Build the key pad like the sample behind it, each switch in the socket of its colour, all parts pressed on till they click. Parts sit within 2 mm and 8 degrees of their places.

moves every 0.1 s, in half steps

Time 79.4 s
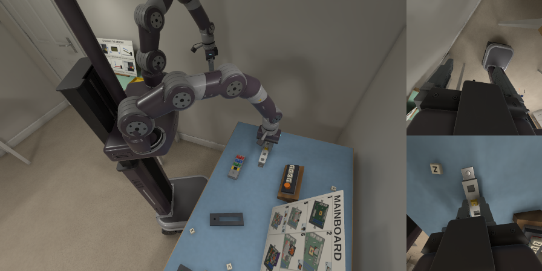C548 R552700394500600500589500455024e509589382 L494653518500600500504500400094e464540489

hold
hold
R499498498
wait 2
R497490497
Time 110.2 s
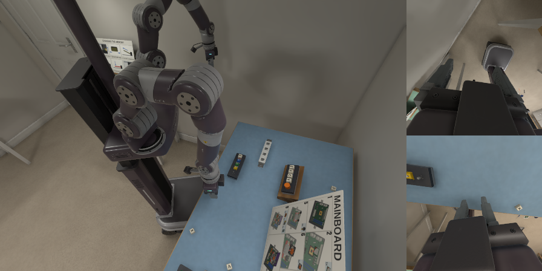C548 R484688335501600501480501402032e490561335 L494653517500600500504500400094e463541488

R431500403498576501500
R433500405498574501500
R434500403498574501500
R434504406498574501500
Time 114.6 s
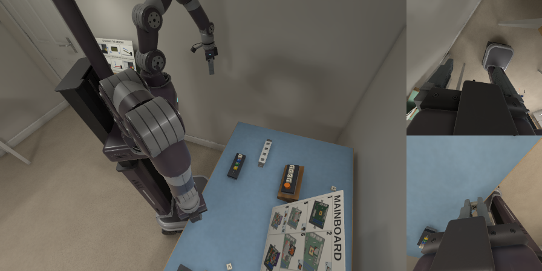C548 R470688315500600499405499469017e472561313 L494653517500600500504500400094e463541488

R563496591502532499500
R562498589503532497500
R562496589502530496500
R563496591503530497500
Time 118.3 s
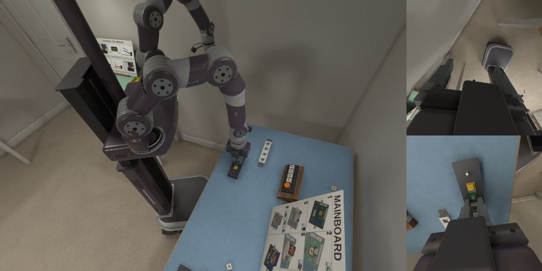C548 R516697378500600500410500545017e502571375 L494654517500600500504500400094e464540489

R500502497502500499515
hold
hold
hold
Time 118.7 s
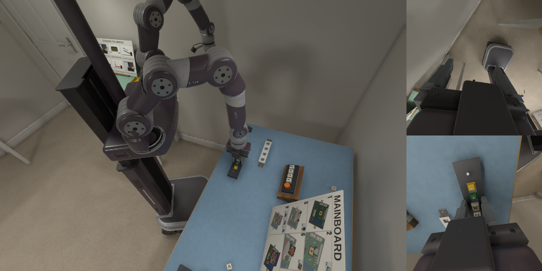C548 R516697378500600501410500545032e502571374 L494654518500600500504500400094e464540489

R499498498
R499488498
R497478500
R498476504499500498500
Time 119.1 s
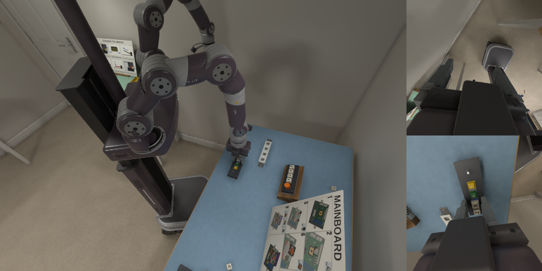C548 R516695378500600501410500544032e501569374 L494654517500600500504500400094e464540489

R501478507
hold
hold
hold
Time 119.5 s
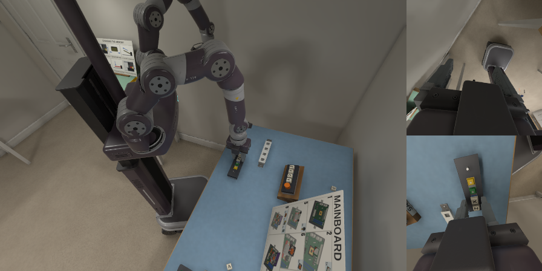C548 R516693379501600500410501544032e500567375 L494654518500600500504500400094e464540489

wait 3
R497498497
hold
hold
R497500497500500500468
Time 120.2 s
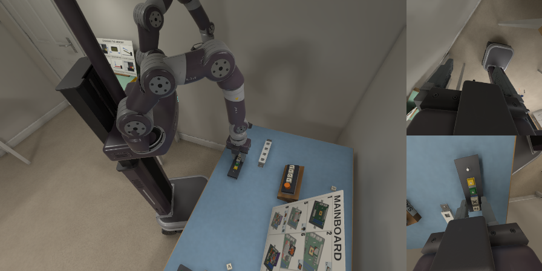C548 R516693379501600500410501544032e500567375 L494654518500600500504500400094e464540489

hold
hold
R499498498
hold
R499500498
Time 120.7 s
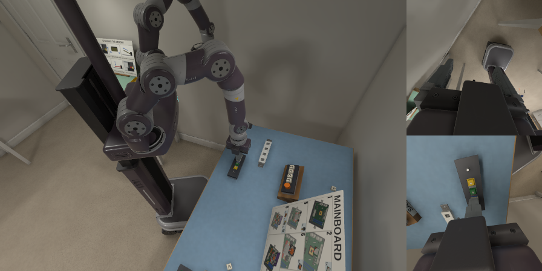C548 R516693378501600500410501544000e500567375 L494654518500600500504500400094e464540489

R497504500
R497506500501500502500
R497510500
R499512498
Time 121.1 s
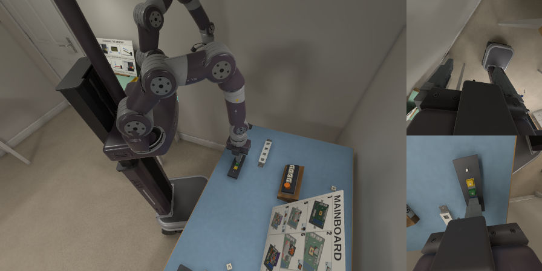C548 R516694379500600500410500544000e501568375 L494654518500600500504500400094e464540489

R499512498
R499518498
R499522498
R499524498
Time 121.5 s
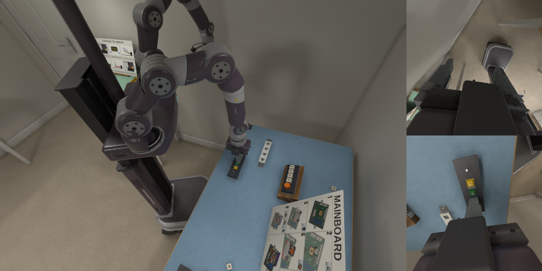C548 R516694379500600500411500545000e501569375 L494653518501600500504500400094e464540489

hold
R499518498
R499508498
R499496498
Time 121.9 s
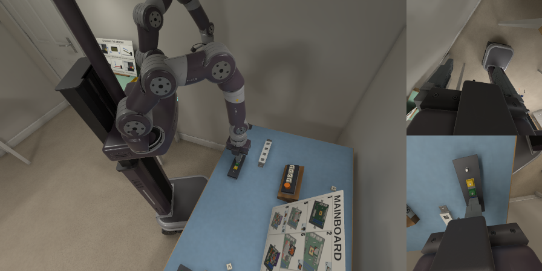C548 R516694379500600500411500545000e501569375 L494654518500600500504500400094e464540489

R499480498
R499466498
R496462498
R496472498
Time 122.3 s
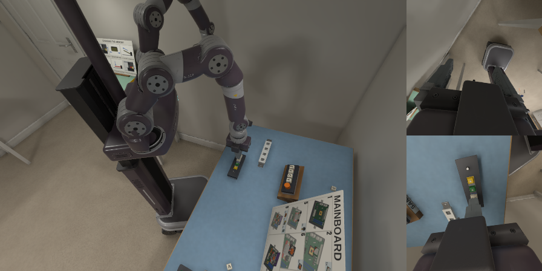C548 R516688379500600500410500545000e499564375 L494653518500600500504500400094e464540489

hold
hold
hold
hold
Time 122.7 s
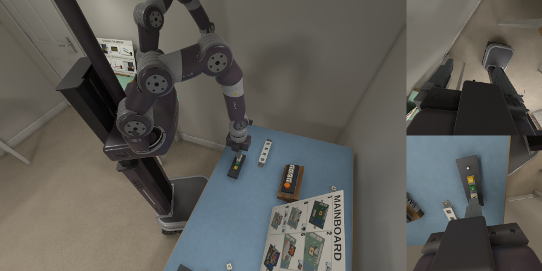C548 R516688379500600500410500545000e499562375 L494654518500600500504500400094e464540489

B500499501
B501495509
B502488522
B503479537
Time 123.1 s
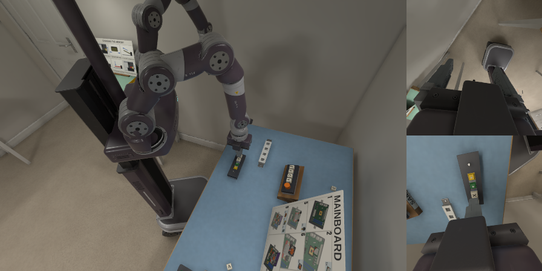C548 R518688380500600500409500541000e500562375 L490654518500600500509500400094e462540488

R500500494 B504471550
B505465561
B506461569
B507458573
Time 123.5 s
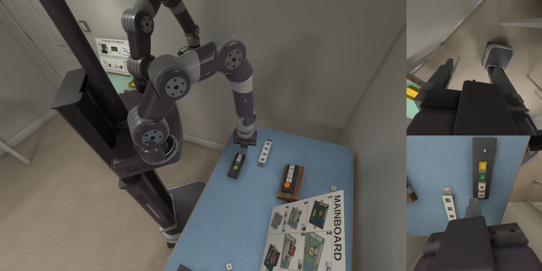C548 R525688383500600500403500523000e507563376 L472653514500600500527500404094e451540480

B508457574
B508459573
B507461569
B506466560
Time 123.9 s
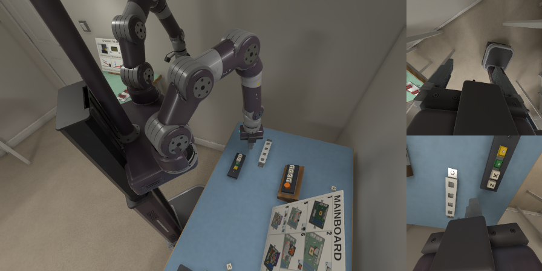C548 R532688390500600500400500503000e517563379 L454653506500600500546500411094e439540469

B504472549
B503480536
B502488521
hold
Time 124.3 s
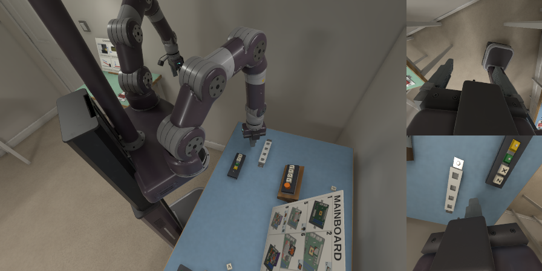C548 R535688393500600500400500494000e521563381 L446653502500600501554500416094e434540462

hold
hold
hold
hold
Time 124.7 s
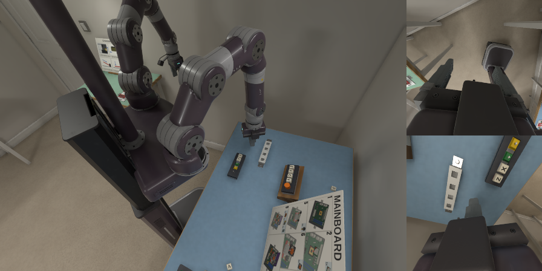C548 R534688393500600500400500494000e521562381 L446654502500600500554500416094e434540462

hold
hold
hold
hold
R502476496500504500532
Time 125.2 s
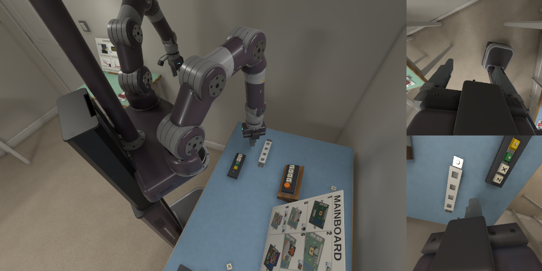C548 R534688393500600500400500494000e521563381 L446654502500600500554500416094e434540462

R508454491500508500500
R534448473500514500500
R561458452500516500500
R581474440500518500500
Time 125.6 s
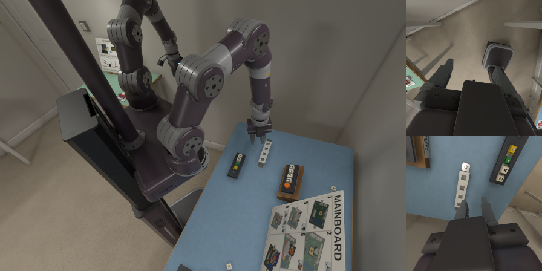C548 R541679388500600500400500502032e523555374 L446654502500600500554500416094e434540462

R587490435500518500500
R590498432499520498500
R591500434499520498500
R588500434499518498500
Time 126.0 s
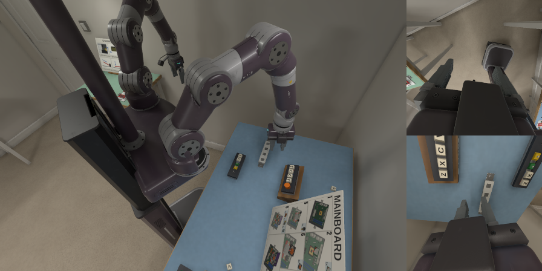C548 R559678375500600501401499516032e532557363 L446654502500600500554500416094e434540462

R588498434499518498500
R590498432499518498500
R590500432499520498500
R588500434499520498500
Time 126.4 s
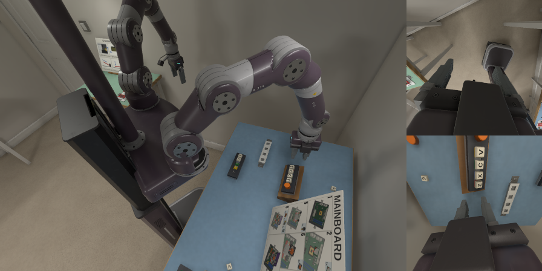C548 R578678362500600500404499529032e539562352 L446653502500600500554500416094e434540462

R588500434500518500500
R588498434500518500500
R587502435499518498500
R583518440500518497500
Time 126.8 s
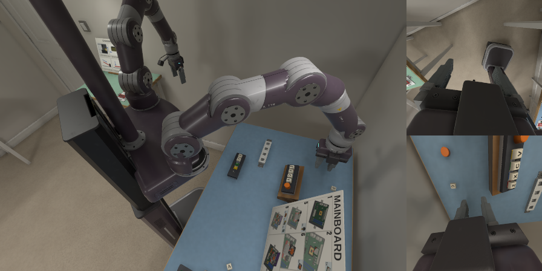C548 R596678348499600500409499542032e546572343 L446653502500600500554500416094e434540462

R575536445500518497500
R552556460499518498500
R530568476499514498500
R512564492500508497500
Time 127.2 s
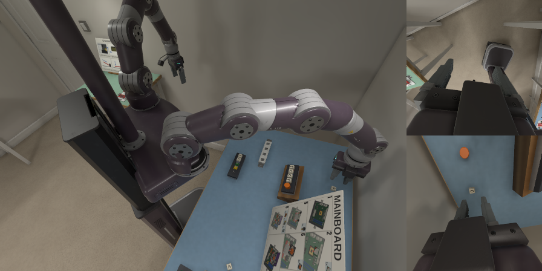C548 R608688340499600500415499553032e552590338 L446653502500600500554500416094e434540462

R503550497500504497500
R497528500
hold
hold
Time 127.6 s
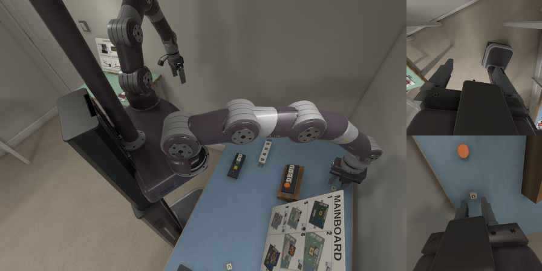C548 R608695339500600500416499554032e552597338 L446653502500600500554500416094e434540462

hold
hold
hold
R498498501
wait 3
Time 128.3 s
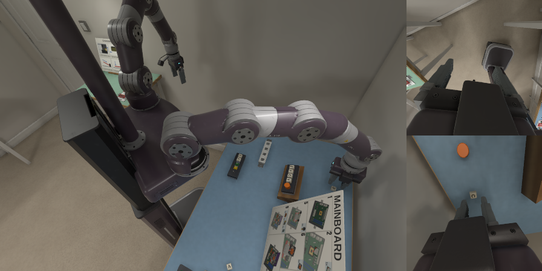C548 R608695340500600500416500554032e552597338 L446653502500600500554500416094e434540462

R496512495499500498500
R495526491
R496532493
R499528496
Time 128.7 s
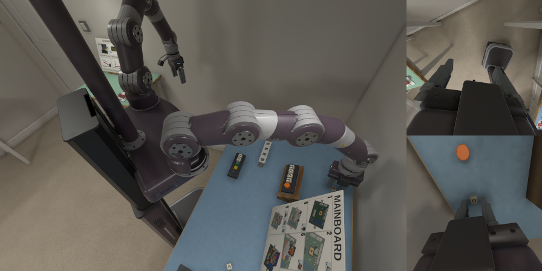C548 R608700339500600500416500554032e552600338 L446653502500600500554500416094e434540462

R499522498
R499516498
hold
hold
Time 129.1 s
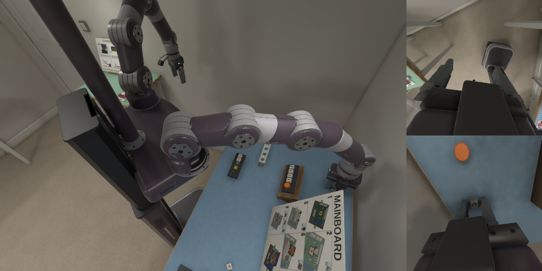C548 R608704338500600500416500554032e552605338 L446653502500600500554500416094e434540462

hold
hold
R498498501500500500468
hold
hold
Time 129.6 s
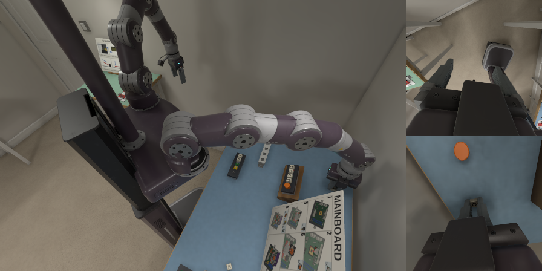C548 R608704339500600500416500554017e552605338 L446653502500600500554500416094e434540462

hold
R497494500
R497486500
R497478500
R499470498
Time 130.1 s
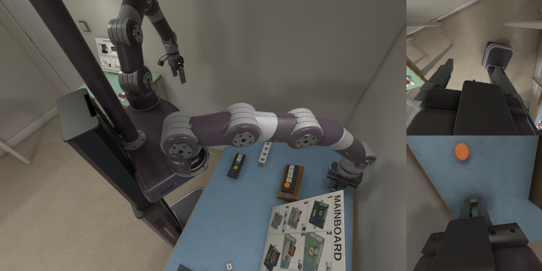C548 R608701339501600500416501554017e552602338 L446653502500600500554500416094e434540462

R496456498500492500500
R496438498500480500500
R489422502498462501500
R475414508498440501500
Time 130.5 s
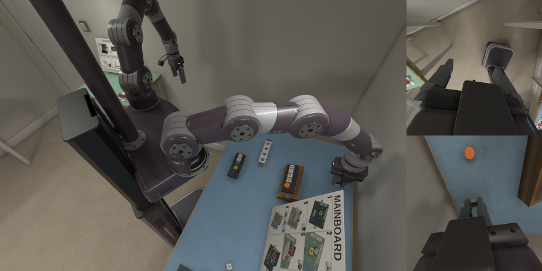C548 R607690339501600500409501541017e551590338 L446653502500600500554500416094e434540462

R455424515498426501500
R432444525500420503500
R416468531500420503500
R409486532498422501500
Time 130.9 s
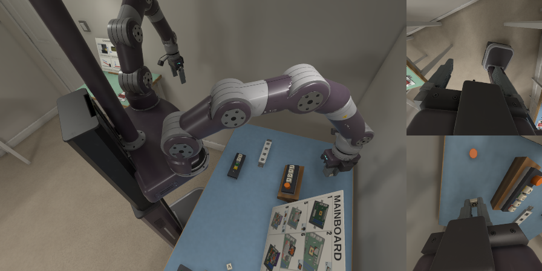C548 R595678344501600500401501487017e546570341 L446653502500600500554500416094e434540462

R404498533498422501500
R404500533500420503500
R406500532500420503500
R406500532498420501500
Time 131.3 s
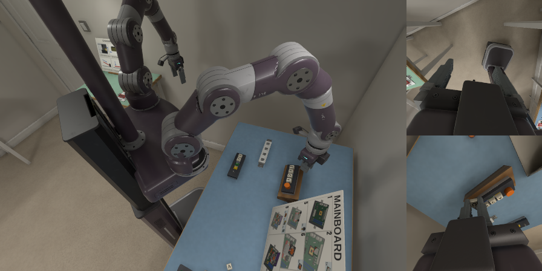C548 R576678351501600499423500436017e539561346 L446653502500600500554500416094e434540462

R404500533498420501500
R407500533501422502500
R406500535501420502500
R407500533498420501500
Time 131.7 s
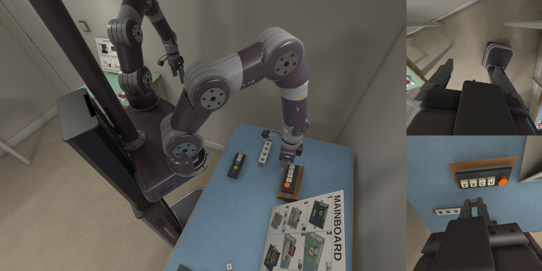C548 R556678358501600500471500404017e532555352 L446654502500600500554500416094e434540462

R406500532498422501500
R406500532500422503500e475486541 Le499500498
R406502532500420503500
R407502533500420500500e455494542 Le501500502
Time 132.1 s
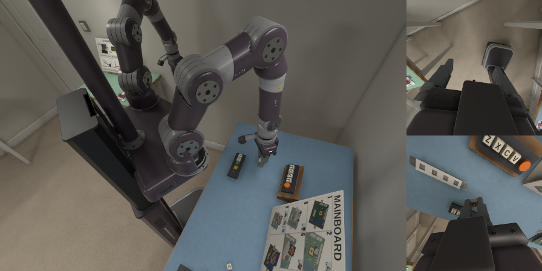C548 R537678365500600499527499404017e525551360 L446653502500600500554500416094e434540462

R406504535500420500500e434502534 Le503500503
R404510533500420500500
R413526528501424502500
R433546521501428502500
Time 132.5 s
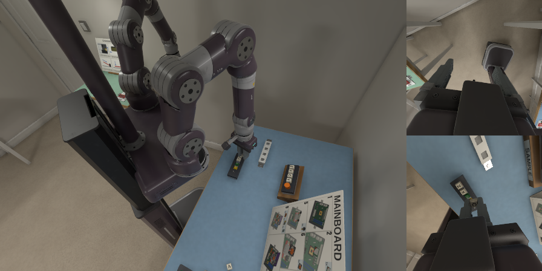C548 R519680372501600499575499434017e510553366 L446653502500600500554500416094e434540462

R460556511501444502500
R481554503500468500500
R494538500500488500500
R499516498500496500500
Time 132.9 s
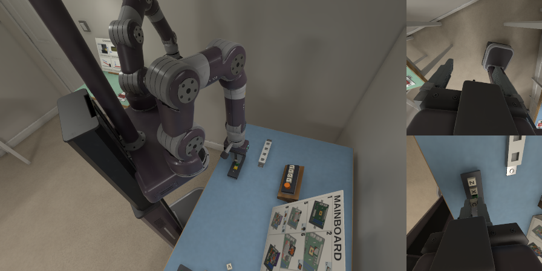C548 R514690374500600499590500456017e506564368 L446654502500600500554500416094e434540462

hold
hold
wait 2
R500500497
R502500496
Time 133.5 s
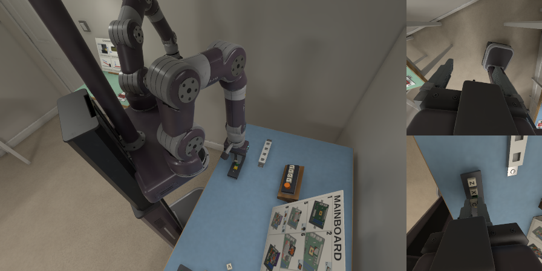C548 R514691374500600499590500457017e506564368 L446654502500600500554500416094e434540462

hold
hold
hold
R499508496
R499516493
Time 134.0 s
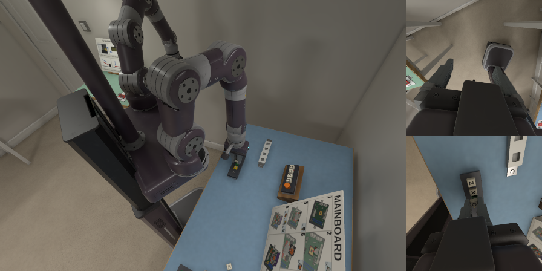C548 R514692374500600499590500457017e507565368 L446654502500600500554500416094e434540462

R499518493500502500500
R500516497
R499514498
R497514497
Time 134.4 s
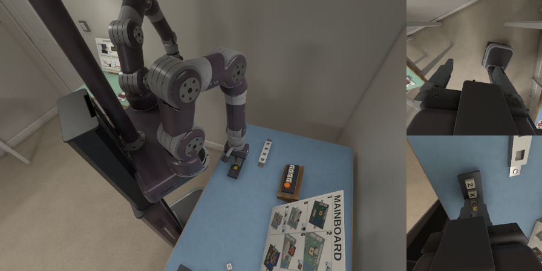C548 R514695373500600499590500456017e507569367 L446654502500600500554500416094e434540462

R499514498
R499514498
R499518498
R499522498
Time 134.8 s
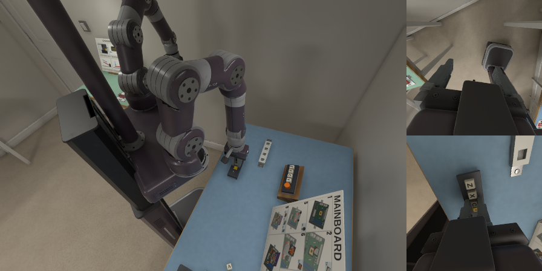C548 R514697373501600499590499456018e506570367 L445653502500600500554500416094e434540463

R499522498501500502500
R499516498
R500510497
R500502497
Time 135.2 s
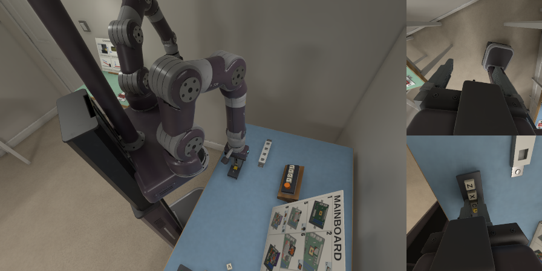C548 R514697373500600500590500456017e507571367 L446654502500600500554500416094e434540463

R500500497
hold
hold
R499500498500500500519
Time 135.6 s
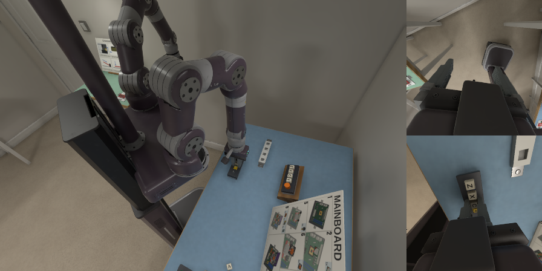C548 R514697373500600500590500456017e507571367 L446654502500600500554500416094e434540462

hold
hold
hold
hold
R500492497
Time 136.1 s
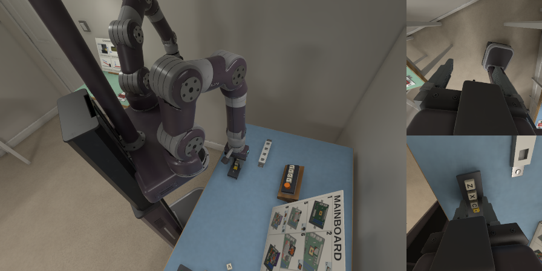C548 R514697373500600499590500456036e507571367 L446654502500600500554500416094e434540462

R500482497
R499474498
R499468498
R497450497500498500500
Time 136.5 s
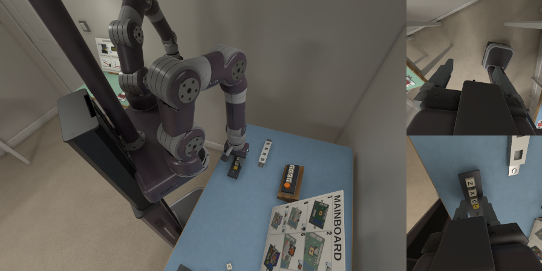C548 R514692373500600500590500456036e507566367 L446654502500600500554500416094e434540462

R500430497498496501500
R500410497497492503500
R500398497497490503500
R505394493497488500500
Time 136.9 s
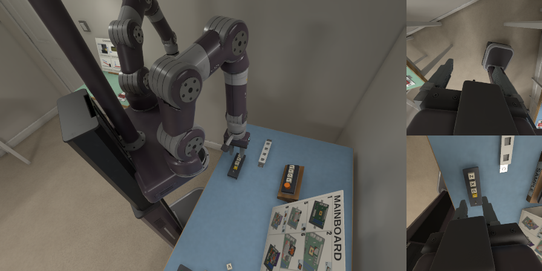C548 R514674373499600499592500460036e507548368 L446654502500600500554500416094e434540462

R514400485496488501500
R536416468497488503500e508424464
R560440453497488503500e508452442
R582464442497488503500e520480440
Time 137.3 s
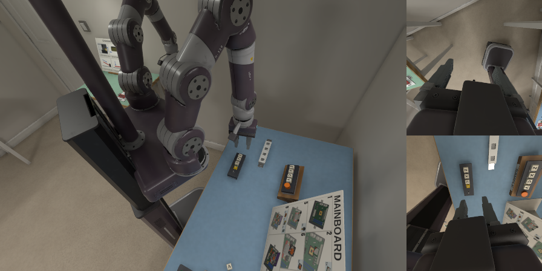C548 R521657368499600497595500468036e508532360 L446654502500600500554500416094e434540463

R592484435496488501500e535500448
R597494434497488500500
R595498435496488498500
R594498437494488500500
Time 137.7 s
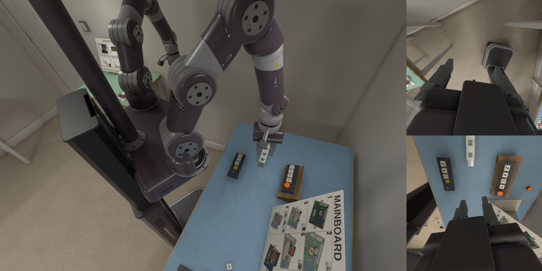C548 R540655355498600496597501477036e516533350 L446654502500600500554500416094e434540463

R594498437494488500500
R594498434496488498500
R594500434496488498500
R594498434496488498500
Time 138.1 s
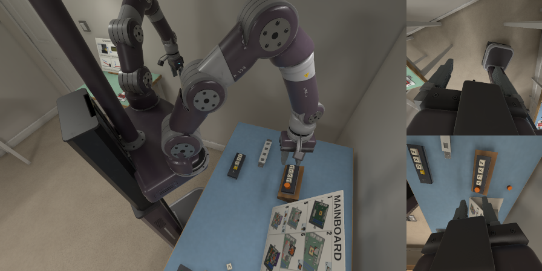C548 R560655343498600493599501485036e525538342 L446654502500600500554500416094e434540463

R594498437496488498500
R594498437496488498500
R594500437499488498500
R592510438499488498500
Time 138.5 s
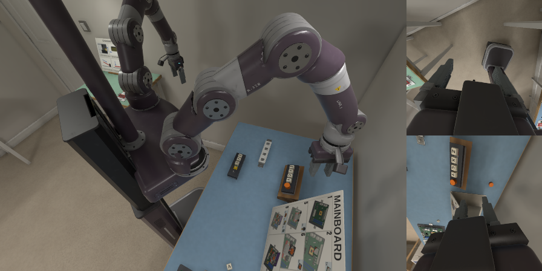C548 R579655330498600492600501493036e534546335 L446653502500600500554500416094e434540463

R588524439499488498500
R570552452499488496500
R549580468499488496500
R527600482499488498500
